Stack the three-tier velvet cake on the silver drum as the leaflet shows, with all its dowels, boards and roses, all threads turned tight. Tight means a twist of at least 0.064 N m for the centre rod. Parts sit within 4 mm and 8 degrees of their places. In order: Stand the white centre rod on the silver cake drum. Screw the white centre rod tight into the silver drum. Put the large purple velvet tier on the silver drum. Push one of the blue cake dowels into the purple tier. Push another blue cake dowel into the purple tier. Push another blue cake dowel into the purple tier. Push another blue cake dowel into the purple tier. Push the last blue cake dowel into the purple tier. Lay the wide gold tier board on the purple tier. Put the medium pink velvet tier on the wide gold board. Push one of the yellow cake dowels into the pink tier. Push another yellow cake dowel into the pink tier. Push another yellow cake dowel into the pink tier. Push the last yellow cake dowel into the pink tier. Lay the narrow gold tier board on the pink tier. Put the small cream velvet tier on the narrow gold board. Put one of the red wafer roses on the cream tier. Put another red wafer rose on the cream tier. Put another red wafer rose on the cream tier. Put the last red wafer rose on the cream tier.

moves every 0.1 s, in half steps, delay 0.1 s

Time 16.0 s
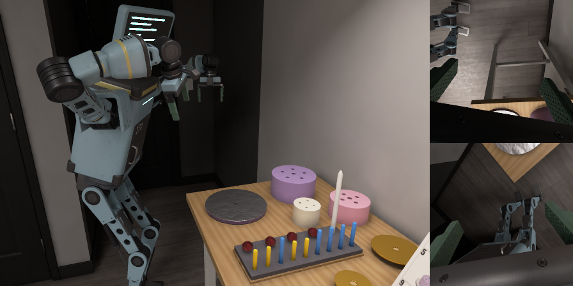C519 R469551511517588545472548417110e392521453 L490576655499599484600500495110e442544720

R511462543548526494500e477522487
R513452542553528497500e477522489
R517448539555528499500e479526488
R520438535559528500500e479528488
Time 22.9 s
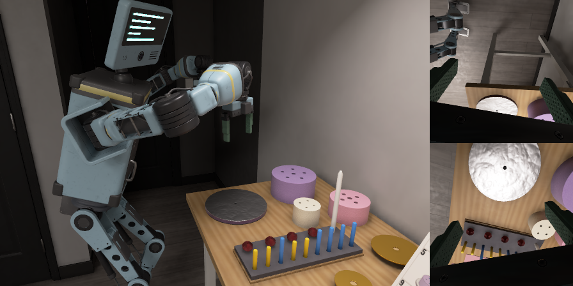C519 R517576494500600500569500573110e475540433 L484576622502599484599500511110e425544678

B504463518
B504464518
B504465517
B503466516
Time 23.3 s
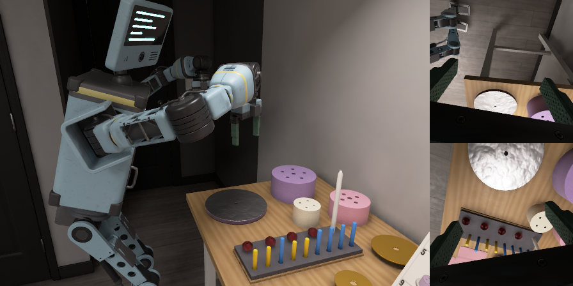C519 R523576485500600500565500576110e484540422 L483576611503599484599500517110e422544664

B503468515
B503470514
B503473513
B503475513
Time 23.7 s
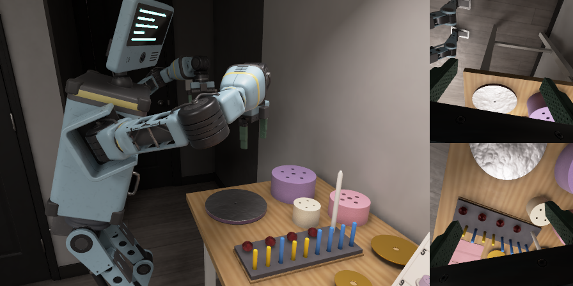C519 R529576478500600500561500579110e492540413 L483576602503599485598500521110e419544652

B502478511
B502481509
B502484508
B501487506
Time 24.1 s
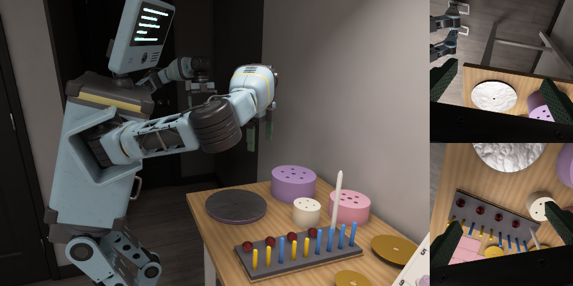C519 R533576473500600500559500581110e498540407 L483576596504599485597500524110e418544644

B501491504
B500494503
hold
B502497502
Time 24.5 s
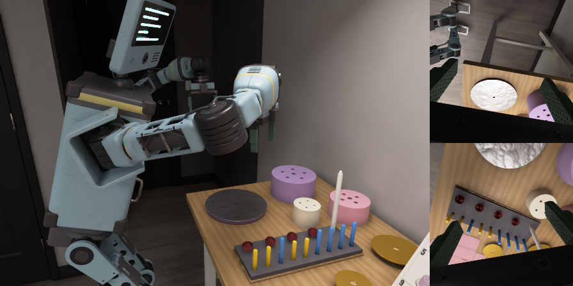C519 R534576472500600500558500581110e500540406 L483576594504599485597500525110e417544641

B505492504
R504502499500500502500 B509484507
Re498496498 B512478509
B515473511
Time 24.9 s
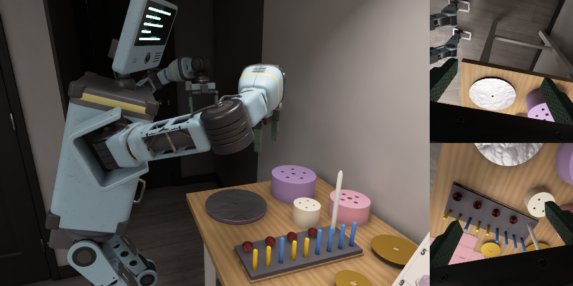C519 R539576470500600500557500582110e507540403 L485576591504599485596500527110e419544637

B517470513
B518468514
B518467514
B518467514
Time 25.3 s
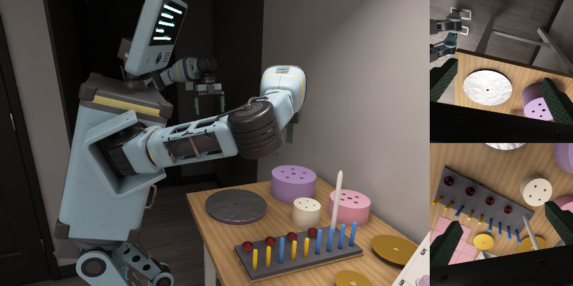C519 R551576464500600500553500585110e522539395 L493576583505599485595500531110e425543626

B517469513
B515473512
B513478510
B509484508
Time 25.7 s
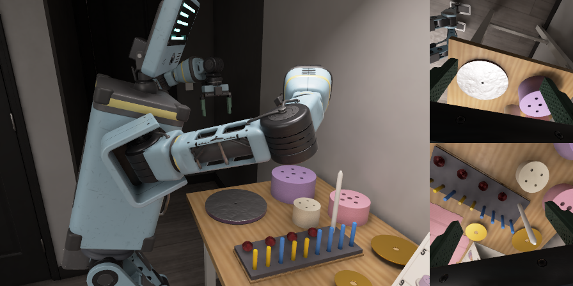C519 R563576459500600500550500587110e535539390 L500576576505599485594500534110e430543616

B506490505
hold
hold
hold
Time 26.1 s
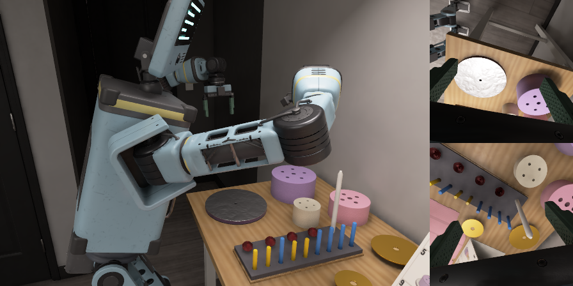C519 R565576458500600500549500587110e538539389 L501576575506599485594500535110e431543614

hold
hold
hold
hold
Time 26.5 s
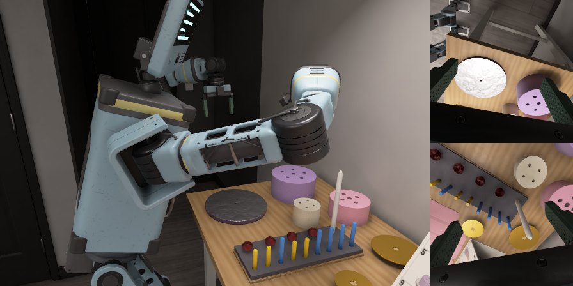C519 R565576458500600500549500587110e538539389 L501576575506599485594500535110e431543614

hold
R504502499500494500460
R510504498500488500460
R518506498500480500460
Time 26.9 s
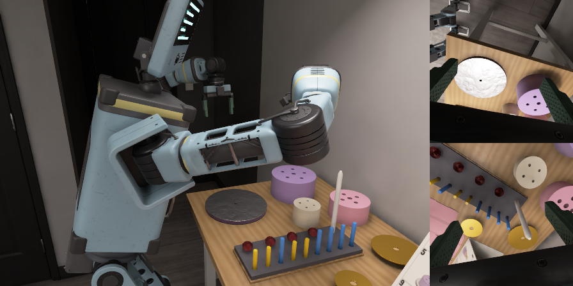C519 R566576458500600500545500589110e538540389 L501576575506599485594500535110e431543614

R524508497500472500500
R526508497500468500500
R528508496500466498460
R528510496500466498460
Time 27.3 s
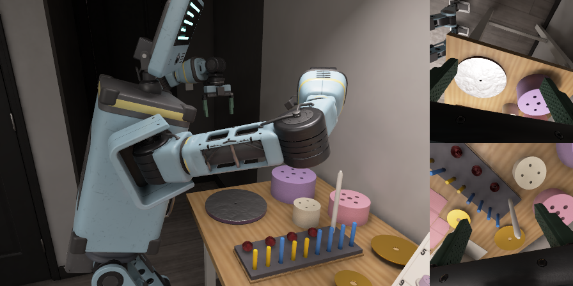C519 R572578457499600500523500597070e540542390 L501576575506599485594500535110e431543614

R528510498498466500470
R528508498498466500500
R530510496500466500500e504504509
R530510496500464500500e501502506
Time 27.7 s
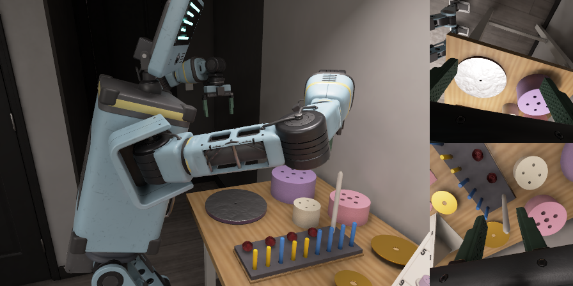C519 R578580457499600500496500600040e541544393 L501576575506599485594500535110e431543614

R528510496500464498500
R528510496500466498500
R528508496500466500500
R528508496500466500500
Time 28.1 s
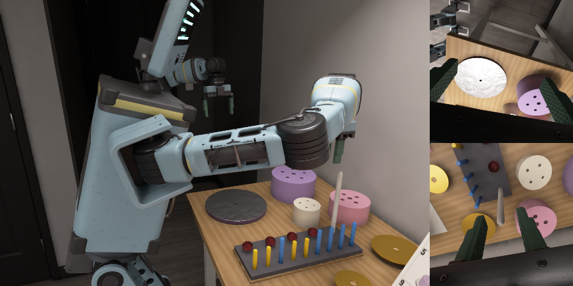C519 R584582456499600500470500595040e542545395 L501576575506599485594500535110e431543614

R528510496500466500500
R526510497500466500500
R524512497500470498500
R516520499500482498500
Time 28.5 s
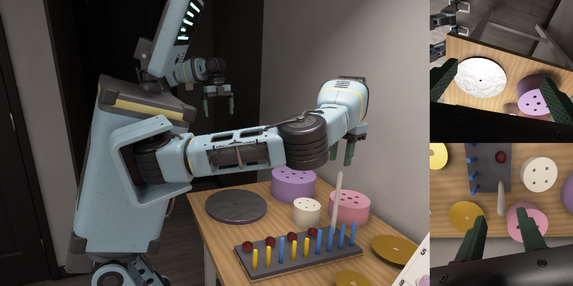C519 R590585455499600500446500584040e543547398 L501576575506599485594500535110e431543614

R508524498500492500500
R502516500
hold
R500500500
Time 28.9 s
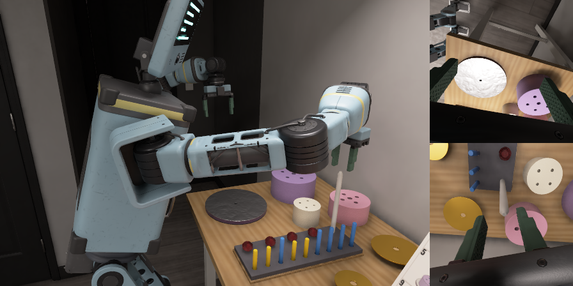C519 R591588455499600500444499583040e543548398 L501576575506599485594500535110e431543614

hold
R500504500
R501516504e500500500
R500532508
R499548506
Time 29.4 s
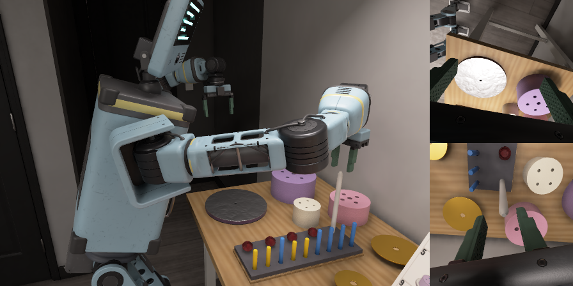C519 R591591456499600500444500583040e543549398 L501576575506599485594500535110e431544614

R500558502
R500552500
R500538500
R500520500
